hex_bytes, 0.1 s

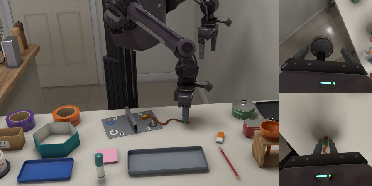R 152 700 1159, 0 100 0, -25 0 -97, 23. L 284 535 1447, 0 100 0, -58 0 -82, 110. Camera 723, -2 45 89, 100 5 0

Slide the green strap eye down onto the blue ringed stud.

80480C8167F77F583CCA5800800800800800800000
